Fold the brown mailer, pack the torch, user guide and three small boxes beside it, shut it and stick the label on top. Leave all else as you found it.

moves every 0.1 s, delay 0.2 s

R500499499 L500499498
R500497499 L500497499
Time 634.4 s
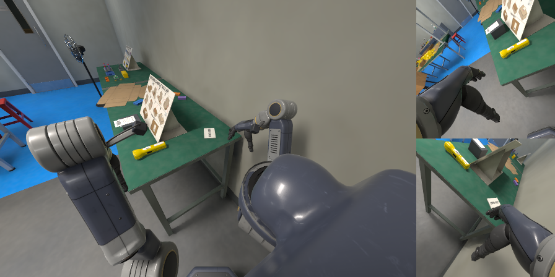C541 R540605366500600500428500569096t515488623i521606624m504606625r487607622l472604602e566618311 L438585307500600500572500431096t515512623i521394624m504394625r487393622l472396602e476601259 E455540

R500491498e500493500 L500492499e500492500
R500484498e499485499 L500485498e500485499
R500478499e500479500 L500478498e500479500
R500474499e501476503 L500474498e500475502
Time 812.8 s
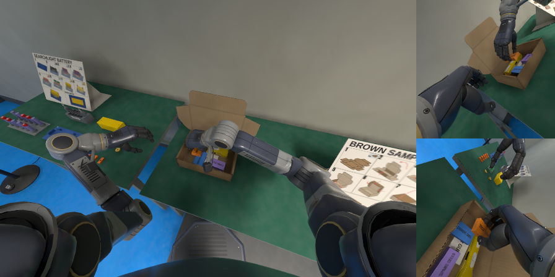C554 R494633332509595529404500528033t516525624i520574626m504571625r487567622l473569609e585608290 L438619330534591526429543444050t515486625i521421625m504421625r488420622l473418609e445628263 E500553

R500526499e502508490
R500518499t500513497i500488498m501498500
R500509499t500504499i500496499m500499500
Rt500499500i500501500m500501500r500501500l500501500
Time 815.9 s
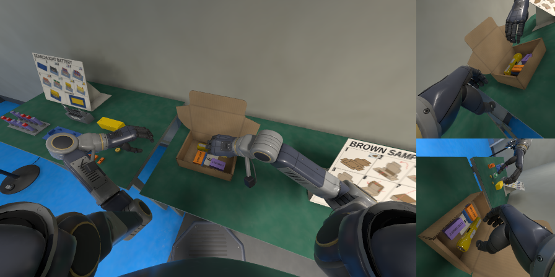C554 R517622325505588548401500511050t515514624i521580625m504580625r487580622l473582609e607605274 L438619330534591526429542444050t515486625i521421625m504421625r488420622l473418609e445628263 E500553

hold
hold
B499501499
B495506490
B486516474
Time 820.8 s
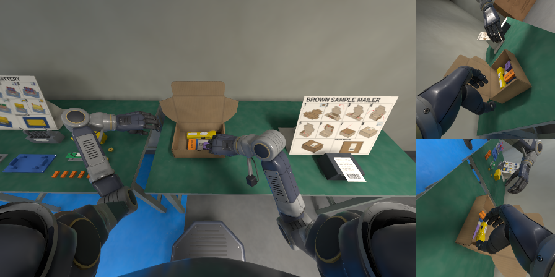C554 R520620329501586551400499504050t515514624i521580625m504580625r487580622l473582609e580627263 L442614348529585544406534497050t515486625i521421625m504421625r488420622l473418609e430620274 E500553

R520489534507484502500 L506495516511512506500e490487513
R519489534507484502500 L505495516511513507500e486485512
R519490534507484501500 L503495515511513507500
R519490535507484501500 L504494516511512506500
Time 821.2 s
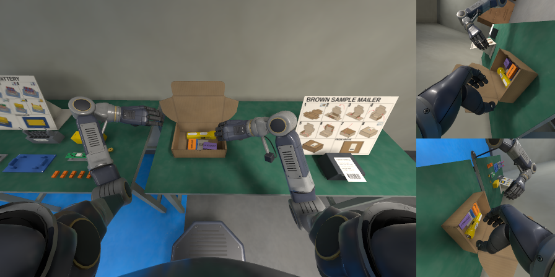C554 R527616345486581557402497479050t515514624i521580625m504580625r487580622l473582609e588619273 L444612356531580552405523520050t515486625i521421625m504421625r488420622l473418609e426614279 E500553

R519490535507485502500 L505494516511512506500
R519489535507485502500 L504495517510513506500
R516490537506486501500 L504496521509512505500
R512492540505489501500 L504496526508510504500
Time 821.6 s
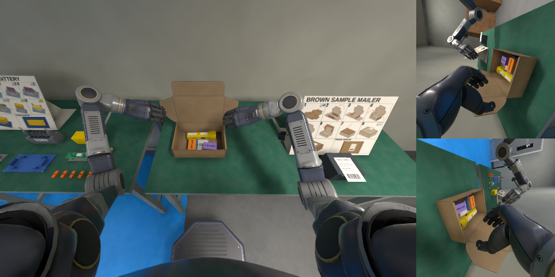C554 R535611361470575559410498457050t515514624i521580625m504580625r487580622l473582609e592609285 L446610363534574558409509541050t515486625i521421625m504421625r488420622l473418609e423608286 E500553

R505496541503493500500 L503497534505506503500
R500499541501496500500 L503498540502504501500
R489500528 L511499528500501500500
R477500508501503499500 L524499508500497500500
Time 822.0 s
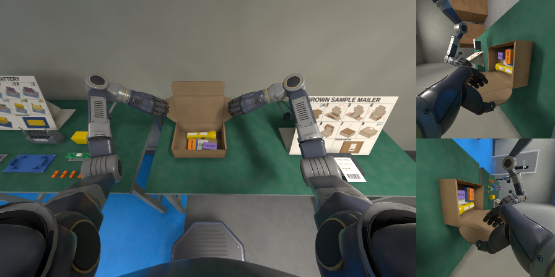C554 R538608379460571558418499443050t515514624i521580625m504580625r487580622l473582609e589595299 L447608377538571560415500553050t515486625i521421625m504421625r488420622l473418609e423595297 E500553

R478500493501510499500 L523499493500491501500
R487499486500515499500 L513498486500485500500
R493499485500518500500t500501500e506521481 L508499485501482500500
R493500486500518500500t500507500i500498500m500499500l499494500e505520480 L508499486501481500500t498495500
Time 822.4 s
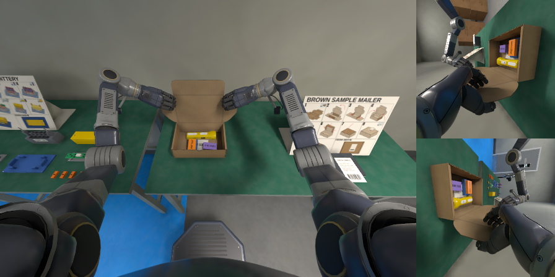C554 R531609382465571561413500451054t515511624i521580625m504580625r488580621l473582609e587599297 L454609381532571562411500546054t516490625i521421625m504421625r488420622l473418609e427601294 E500553

R489501486500519500500t500515499i500495500m500497499r500499500e500519483 L512499487500481500500i500502500m500501500r500505500l500504500
R483500486500520500500t501522497i500491499m500495499r500498500e495517485 L518499486500481499500t499487499i500506500m500503500r500507500l500506500
R477499486500517501500t501523497i500492499e492513490 L523499486500484499500t500479498i500509499m500505499
R475500487500512501500t500498501i500504501m500503501r500501500l500505500 L524500487500488500500t501479497i500508499
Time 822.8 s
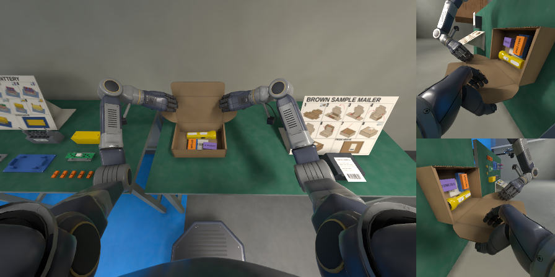C554 R528608377484571569403501477050t515512624i521577625m504578625r487579622l472577609e588607289 L457608376513571569402500519055t516491625i521422625m504421625r488422622l473420610e431613285 E500553

R475500489500503503500t499490502i500508501m500504501 L524500490499496498500t499502500i500494500m500497500r500494500l500495500
R476499492499495506500t499488502 L524498492499504494500t499508501l500494500
R480498495498491510500t499495500 L521497495499509489500t499511501
R483497498498489514500 L517496498498511486500t500504500
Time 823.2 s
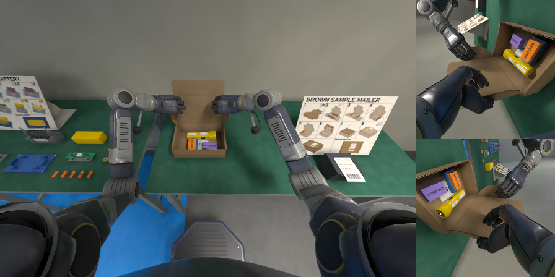C554 R519608373490571570401497489051t515512625i521578626m504579625r487579621l472581609e585611288 L467608372507571570400502507042t515481624i521426625m504423625r488423622l473421610e436617281 E500553

R484496502497488516500t500503500 L516496502497512484500
R484496505496488516500t501506500 L516496505496513484500t501497500
R489497505497491512500t501508500 L511497504497509489500t501494500
Rt501509500 L505498502499504495500t501493500
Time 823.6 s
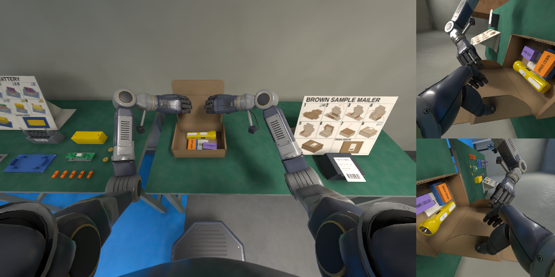C554 R509606373461569561408473472058t514507625i521580625m504579625r487580621l472582609e581611290 L476606372537568563407527525057t514493624i521421625m504420625r488420622l473418609e437615285 E500553

Rt501509500 L501499499t500492500
Rt501508499 Lt500493500
L500499498t500493500
R506501483502503494500t500505499 L495501484501496506500
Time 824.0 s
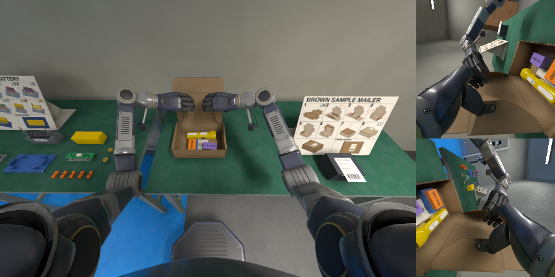C554 R508606373456567559410469469051t515513625i521580625m504579625r487580621l472582609e581610290 L478606372542567561409531528053t515488624i521421625m504420625r488420622l473418609e437614285 E500553

R516502462504507485500 L487503464503492513500t499495500
R530495458505509484500t499502500 L474499459504492515500
R543487470503509487500 L460494469503493512500
R535484486498513494500t499497501e515497494 L451494483502495508500t500501500
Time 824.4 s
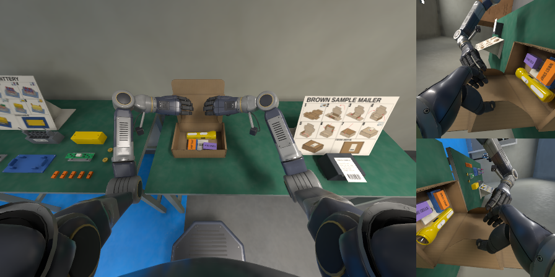C554 R513606363469570565405483474047t516518624i521580625m504579625r487580621l472582609e585615281 L473607362529570566404519522048t515483624i521421625m504420625r488420622l473418609e436620276 E500553

R516482499493520503500 L447496492501497505500t500504500l500499500
R501479505490523508500t500497500 L447496499499498502500t500508500i500495500m500495500r500495500l500496500e478491502
R494476505490524509500 L450496504497498500500l500496500
R492474505490524509500 L465496507492495497500t500505500l500496500
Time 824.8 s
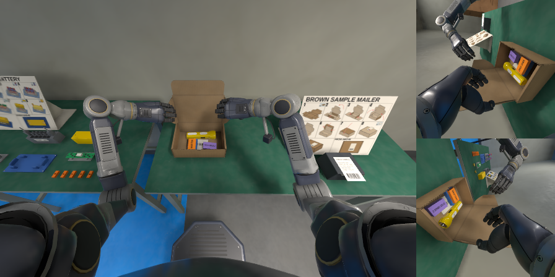C554 R525599359488574566401485498049t515516625i521580625m504579625r487580621l472582609e588614282 L452604356516570569401508515049t515484624i521421625m504420625r488420622l473418609e429619275 E500553

R492473506491524510500t500499500 L485497509486490494500
R493473507491524510500 L497498511482487492500
R493474506490524510500 L501498513480487491500
R492475507490524509500 L502498514480487491500
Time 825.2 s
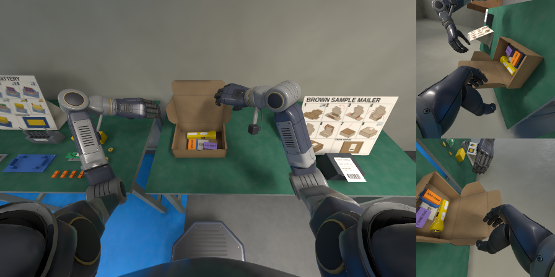C554 R523588362499583556410475536050t515515624i521580625m504579625r487580621l472582609e584607292 L440604359515579559401516503059t515490624i521416625m504416625r488415622l473413609e425614280 E500553

R491476508491524509500 L502499514481487491500
R489478509492524510500 L503499515482487492500
R487480511492524510500 L503499515482487492500
R481483517494524511500 L503499515481487491500
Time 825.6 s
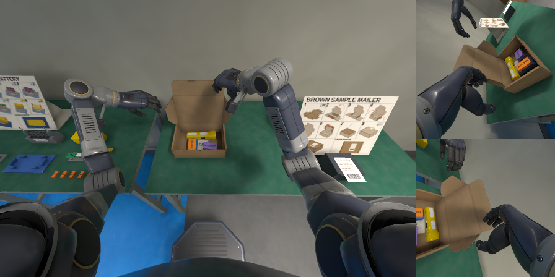C554 R519578365505590542433472569050t515514624i521580625m504579625r487580621l472582609e576597303 L440604365518591536406527478060t515490624i521416625m504416625r488415622l473413609e424608287 E500553

R474486525498524512500 L502500515481487491500
R468490530501525512500 L503500515481487491500
R466493532501524512500t500502500i500498500m500498500r500498500l500499500 L502501515481487491500
R471501526501519510500t500505500i500495500m500495500r500495500l500495500 L502501515482487492500
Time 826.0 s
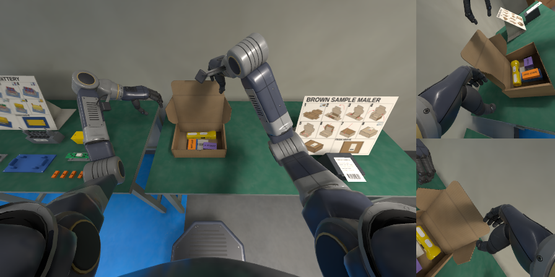C554 R509572374503594533468469590050t515514624i521580625m504579625r487580621l472582609e561588311 L441604371526596513417529452060t515490624i521416625m504416625r488415622l473413609e424601293 E500553

R481510518502514507500e482496501 L503500515482487492500
R491519509502508504500t500504500i500498500m500499500e495506497 L504500514481488491500
R498524502t500499500i500499500m500499500 L504500514482488491500
R501518498t500504500i500495500m500495500r500495500l500495500 L503500509487491494500
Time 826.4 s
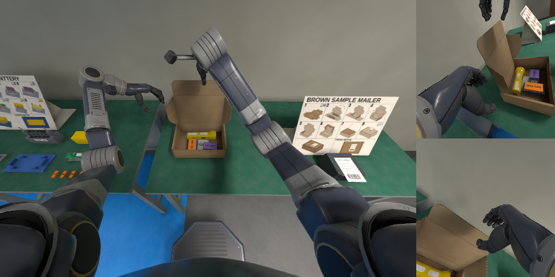C554 R498574384500594534497466594042t515518624i521575625m504575625r487575622l472577609e552585311 L443605377539592492433522429060t515490624i521416625m504416625r488415622l473413609e425593299 E500553

R502507496 L501500503495496498500
R501500495i500495500m500495500r500495500l500495500
R501500494t500504500i500495500m500495500r500495500l500495500
R501500494t500504500i500495500m500495500r500495500l500495500 L501499498
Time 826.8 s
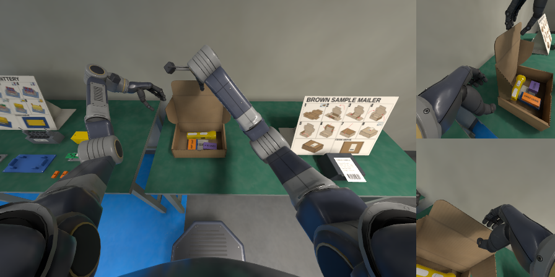C554 R497580383499594534498466594034t515522624i521571625m504570625r488571622l472573609e553589310 L443605381547586482442515420060t515490624i521416625m504416625r488415622l473413609e425589301 E500553

R501499495t500504500i500495500m500495500r500495500l500495500
R501499495t500504500i500495500m500495500r500495500l500495500
R501500495t500504500i500495500m500495500r500495500l500495500
R501500495t500504500i500495500m500495500r500495500l500494500
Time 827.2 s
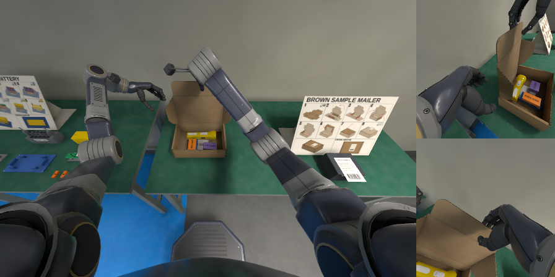C554 R497580382499594534498466594024t515526624i521565625m504565625r488565622l472567609e553590309 L443605381547586483442516420060t515490624i521416625m504416625r488415622l473413609e425589301 E500553

R501499495t500505500i500494500m500495500r500495500l500494500
R501499495t500505500i500494500m500494500r500495500l500494500
R501500495t500505500i500494500m500494500r500495500l500494500
R501500496t500505500i500494500m500494500r500494500l500494500
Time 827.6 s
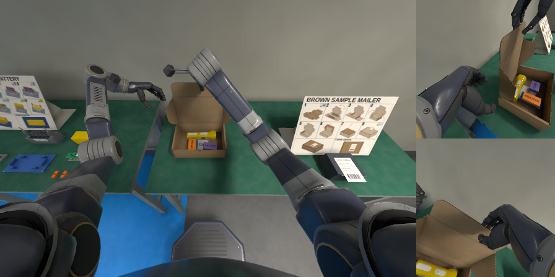C554 R497580380499594535498465594013t515531624i521559626m504559626r487559622l472560609e553590309 L443605381547586483442516420060t515490624i521416625m504416625r488415622l473413609e425589301 E500553

Rt500505500i500494500m500494500r500494500
Rt500505500
Rm500498499
Rt500506498i500496498m500498498l500496500
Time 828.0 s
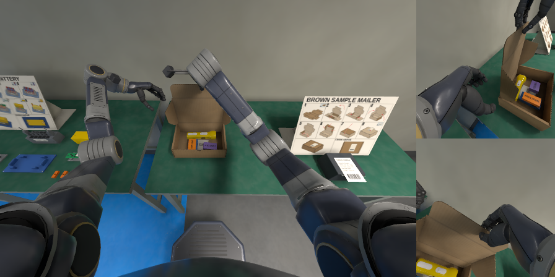C554 R497580379499594534498466594001t515536625i521552626m504552626r487553622l472553609e553590309 L443605381547586483442516420060t515490624i521416625m504416625r488415622l473413609e425589301 E500553

Rt501511496i500493497m500497498r500497499
Rt501515494i499492497m501496498
hold
Rt501515494i499492497m501496498r501497499l501498499
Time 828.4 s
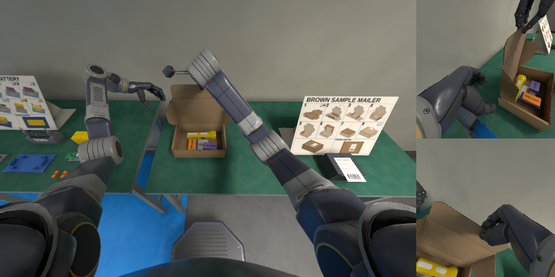C554 R497580379500594534497466594000t515536625i521551625m504551625r487552622l472551610e553590309 L443605381547586483442516420060t515490624i521416625m504416625r488415622l473413609e425589301 E500553

Rt501515495
hold
Ri499493497l500499500 L502498498
hold
hold
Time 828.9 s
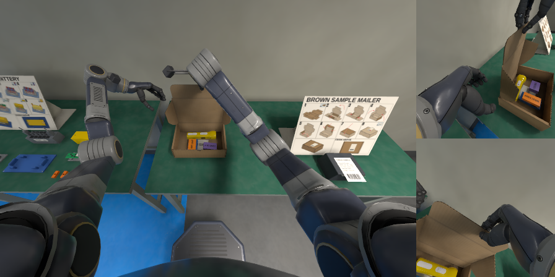C554 R497580379500594534497466594000t515537624i521550625m505551625r487551622l472550609e553590309 L443605381547586483442516420060t515490624i521416625m504416625r488415622l473413609e425589301 E500553

R502502485505500501500
R502504472511500501500
R502506471514501501500
R502507477515501501500
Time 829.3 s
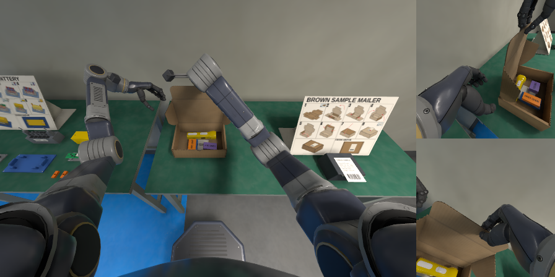C554 R497581374499591542497458591000t515537624i521550625m505551625r487551622l472550610e556595306 L443605380547586483442516420060t515490624i521416625m504416625r488415622l473413609e425589301 E500553

R502509483515500500500
R501511486515500500500e514523482
R502514487514501501500e514523480
R502517488514501501500t502515495r500496498l501498499e513524476
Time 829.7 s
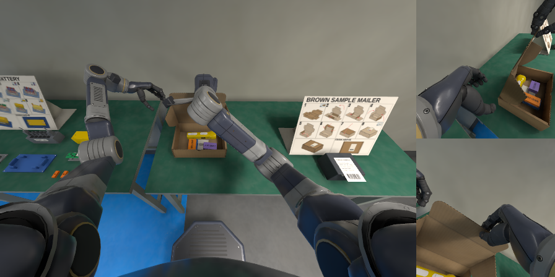C554 R498583367499579562497438579000t515537624i521550625m505551625r487551622l472550610e561606300 L443605381547586483442516420060t515490624i521416625m504416625r488415622l473413609e425589302 E500553

R502520491514500501500e514525473
R502524493514500502500e514524471
R502528495514500502500
R502528497514500502500
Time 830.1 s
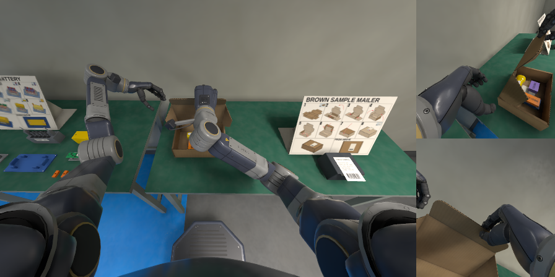C554 R498586362499562578497422562000t516538624i521551626m505551625r487551622l472549609e566615291 L443605381547586483442516420060t515490624i521416625m504416625r488415622l473413609e425589303 E500553

R502526497514500501500t501514495i499491497m500495498r501498499l500501500
R502524497515500501500
R502525499515500501500
R501525501513500500500r501500500
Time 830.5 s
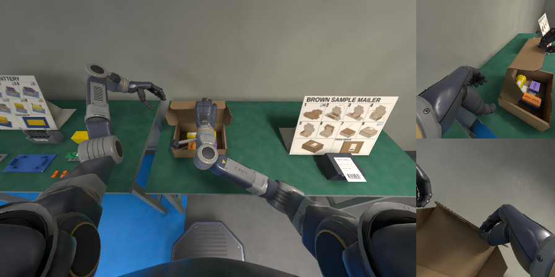C554 R498595360498543590499410543000t516537625i520551626m504552625r487550621l473549609e571622278 L443605381547586483442516420060t515490624i521416625m504416625r488415622l473413609e425589302 E500553

R501519503507500500500
Rr500501500
hold
R501505501
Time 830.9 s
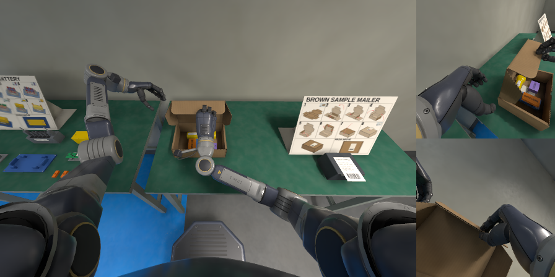C554 R498600361498529596499404529003t515535625i520551626m504553626r488551621l473549609e572624275 L443605381547586483442516420060t515490624i521416625m504416625r488415622l473413609e425589302 E500553

R501500499500500500500i500492497r500499499
hold
hold
hold
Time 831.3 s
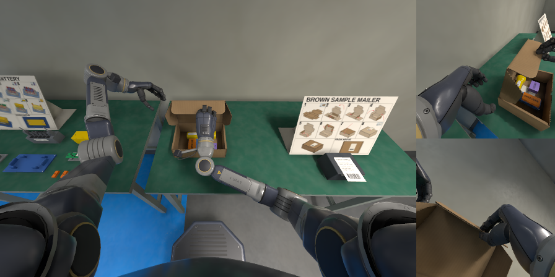C554 R498599360498528596499404528002t516536625i521552626m504553626r488551621l473549609e572623275 L443605381547586483442516420060t515490624i521416625m504416625r488415622l473413609e425589302 E500553

R501500499500500500500
hold
R501501500i499490496
hold
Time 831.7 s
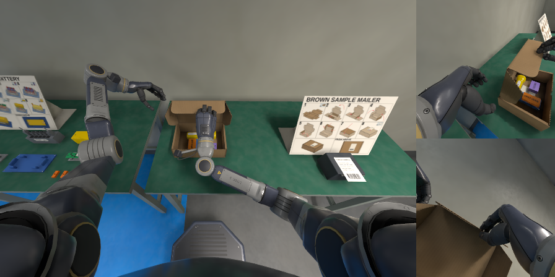C554 R498599360498527596499404527001t516537625i521552626m504553626r488551621l473549609e572623275 L443605381547586483442516420060t515490624i521416625m504416625r488415622l473413609e425589302 E500553

Rr500500501
Rt500507498i500496499m500497499r500500501
Rt500499500i501500500m500501500r500500499
Rt500498500i500501500m500502500r500502499l500502500
Rt500497500i500506501m500503500r500503500l500503500
Rt500497500i500507501m500504500r500505500l499505500
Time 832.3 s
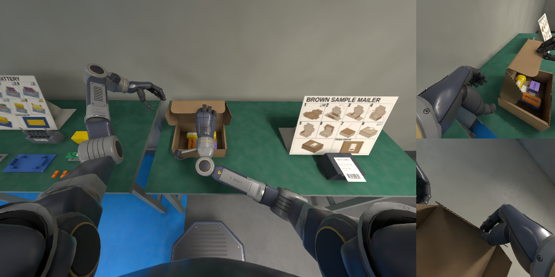C554 R498599360498527596499404527003t515535625i521552626m504554626r488551621l473549609e572623275 L443605381547586483442516420060t515490624i521416625m504416625r488415622l473413609e425589302 E500553

Rt500492500i500513500m500510500r500509500l499512501
Rt500485500i500521497m500516499r500518500l500520501
Rt500479500i500527494m500520500r500521501l500526500
Rt500481500i500531493m500524498r500525500l500520500
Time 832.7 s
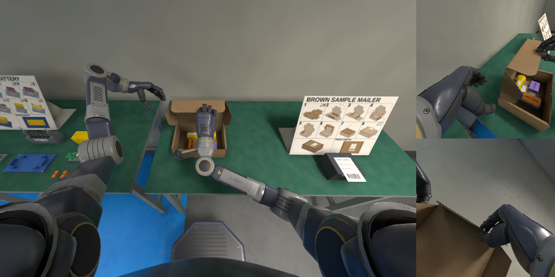C554 R498599360498528596499404528017t515530625i521562628m504562626r488559621l472558609e572623275 L443605381547586483442516420060t515490624i521416625m504416625r488415622l473413609e425589301 E500553

Rt500489499i500515499m500518497r500520500l501513500
Ri500502503m500514497r500515499
Ri500494504l501505499
Ri500494502m500502500r500498500
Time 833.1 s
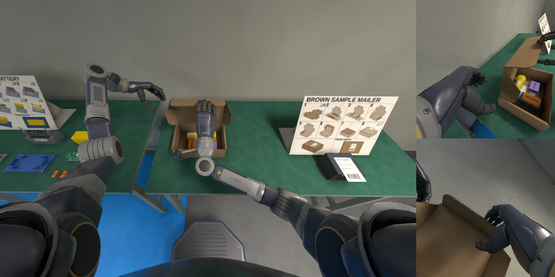C554 R498599360498528596499404528065t515510624i521591622m504588624r487588621l472583610e572623275 L443605381547586483442516420060t515490624i521416625m504416625r488415622l473413609e425589301 E500553

Ri500494501m500494502r500494501
R501498499496500501500i500494500m500492502r500493501l500501500
R501496498492500501500
R501492496491500500500i500495500
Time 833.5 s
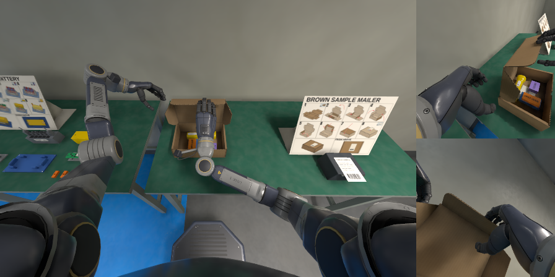C554 R498599360498529596499404529064t515509624i521587625m504589624r488588621l473587609e572624275 L443605381547586483442516420060t515490624i521416625m504416625r488415622l473413609e425589301 E500553

R501487494493500500500
R504484492492500500500
R507485490489500500500
R514488486485500500500
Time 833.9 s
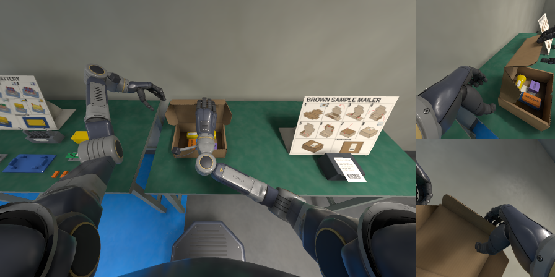C554 R498596358498540591499409540059t515509624i521582625m504585625r488585622l473587609e570624275 L443605381547586483442516420060t515490624i521416625m504416625r488415622l473413609e425589301 E500553

R522492482480500500500i500501500
R529496484477500498500i500503500e504497505
R535499490478499496500e509493510
R542502497479499493500
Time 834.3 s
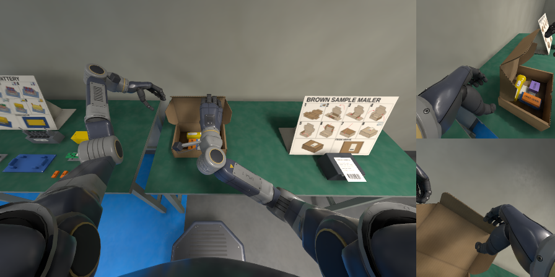C554 R505592352498563578498422563059t515509624i521582625m504585625r488585622l473587609e570623275 L443605381547586483442516420060t515490624i521416625m504416625r488415622l473413609e425589301 E500553

R548505504479498490500
R550506507480497489500
R550506508480497489500
R545507511481496490500e523481517
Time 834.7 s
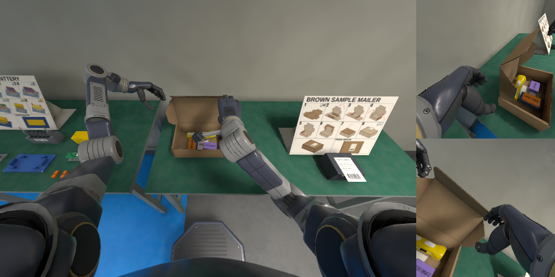C554 R527595352508585552487450585060t515509624i521584625m504585625r488585622l473587609e577620280 L443605381547586483442516420060t515490624i521416625m504416625r488415622l473413609e425589301 E500553

R536508516482494493500e521479517
R525507519484491500500
R514505519487488509500
R507505520490486515500
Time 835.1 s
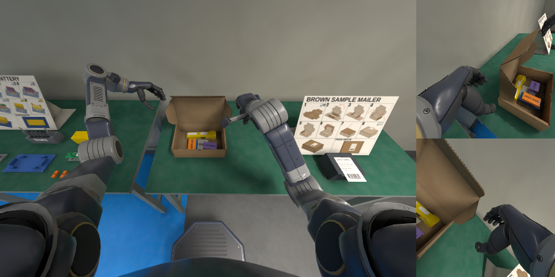C554 R542598357514594530476473593060t515509624i521584625m504585625r488585622l473587609e586612286 L443605381547586483442516420060t515490624i521416625m504416625r488415622l473413609e425589301 E500553

R503505522490486517500
R501505523490486517500
R500506524491486517500
R500506525491486517500
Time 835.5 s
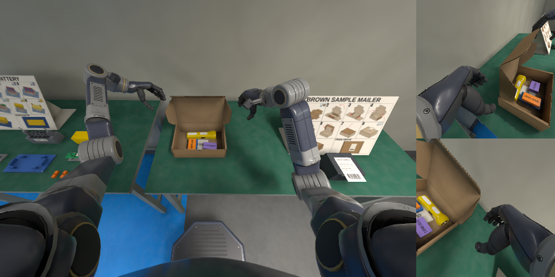C554 R544601367489599514461483591060t515509624i521584625m504585625r488585622l473587609e588608289 L443605381547587483442516420060t515490624i521416625m504416625r488415622l473413609e425589301 E500553

R499506525490486516500
R499506524490486515500
R499506523491487515500
R493505518493490513500 L507499498
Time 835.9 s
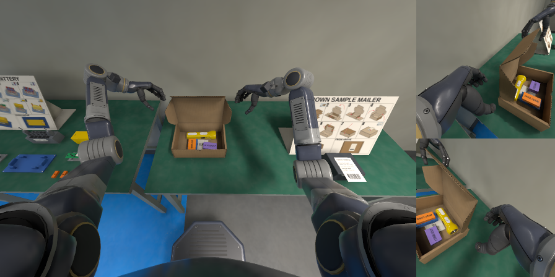C554 R542603377465593493445486583060t515509624i521584625m504585625r488585622l473587609e586600297 L443605381547587483442516420060t515490624i521416625m504416625r488415622l473413609e425589301 E500553

R477503508 L522499498
R466501500 L534499498
R466500497 L535499498
R471500496500500500500 L530500497
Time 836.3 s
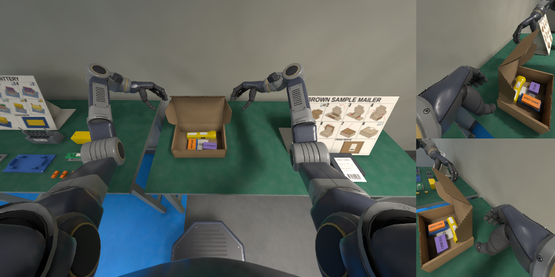C554 R535605383454586480438484577060t515509624i521584625m504585625r488585622l473587609e581595303 L449605380547587483442516420060t515490624i521416625m504416625r488415622l473413609e429593300 E500553

R476501496 L524501496
R481501494501499500500 L520501494501501501500
R485502491502498499500 L516501491501502501500
R488503487502498499500e501506495 L512503487501503501500
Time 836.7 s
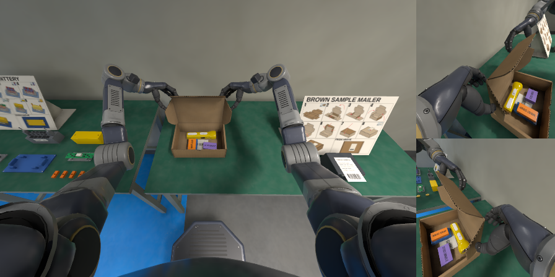C554 R522605381454587480437484576061t515509624i521584625m504585625r488585622l473587609e576597303 L462605380546587483442516420060t514491624i521416625m504416625r488415622l473413609e434597300 E500553

R492506483501498499500t500501501e503510492 L508506483501503501500
R497509480501498499500 L504509480502502501500t501499500
R499512479501499500500 L502511479
R500512480501501501500 L500512480500499499500t502499500
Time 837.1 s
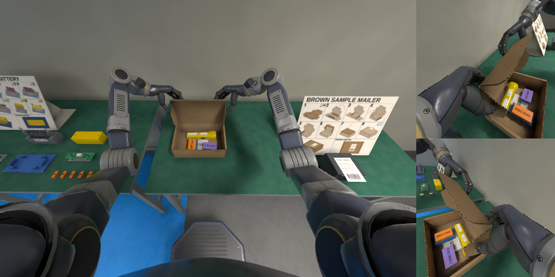C554 R519607376456588481435484574061t514508624i521584625m504585625r488585622l473587609e577602299 L466607374544588483438516423061t514491624i521416625m504416625r488415622l473413609e435603296 E500553

R501514481500502502500 L499514481500498497500
R502516482500503503500t501502500i500499500m500499500r500495500l500495500 L499516482500497497500
R502517484502504504500t501506500i500496500m500498500r500494500 L498517484502496496500
R502518485504505505500 L498518485504495495500t502499500
